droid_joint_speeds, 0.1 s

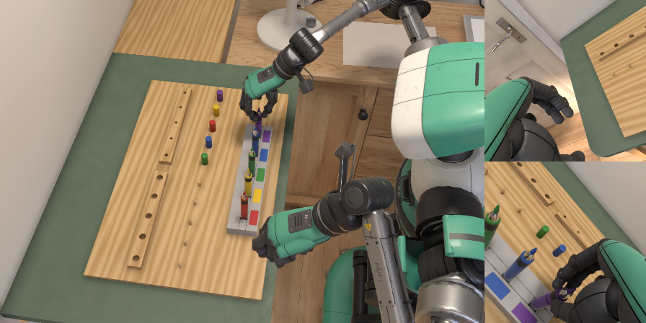R joints 143 74 -116 130 -99 63 -138, 486 -201 117, 0 0 -100, 96 29 0, 10, tips 15 34 125, 24 58 126, 6 58 126, -10 41 65, -21 39 59. L joints 138 77 -71 132 97 -106 62, 381 248 280, 0 -1 -100, -99 -15 1, 42, tips 15 -18 124, 23 -75 125, 6 -75 125, -10 -40 66, -21 -39 59. Torso joints 149. Base. Camera 387 698 1121, 9 -59 -80, -99 -15 0

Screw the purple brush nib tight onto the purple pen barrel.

[-0.08, -0.68, 0.08, 0.05, -0.45, 1.13, 2.44, 1.00, 0.000, 0.000, 0.000, 0.000, 0.000, 0.000, 0.000, 0.000, 0.000, 0.000, 0.000, -0.011, 0.000, 0.000, 0.000, 0.00, -0.01, 0.00, 0.00, 0.00, 0.00, 0.01, 0.56, 0.000, 0.000, 0.000, 0.000, 0.000, 0.000, 0.000, 0.000, 0.000, 0.000, 0.000, 0.000, 0.000, 0.000, 0.000, 0.000, 0.000, 0.000, 0.00]
